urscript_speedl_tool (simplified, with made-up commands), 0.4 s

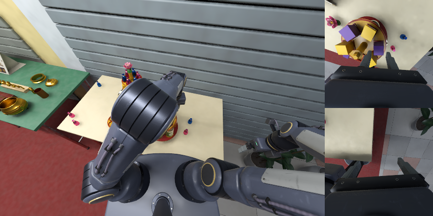R 438 574 134, 0 100 0, 100 0 -7, 110. L 58 557 364, 0 100 0, 100 0 8, 42. Base. Head 0 56. Camera 795, 0 83 56, 100 0 0

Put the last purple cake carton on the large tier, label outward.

right: speedl(in_tool([0.000, 0.000, 0.000, 0.00, 0.00, 0.00]), a=5)
right: rq_move(0)
left: speedl(in_tool([-0.074, -0.020, -0.087, -0.01, 0.00, 0.73]), a=5)
left: rq_move(129)
set_base([0.000, 0.000, 0.000])
set_head([0.00, 0.00])
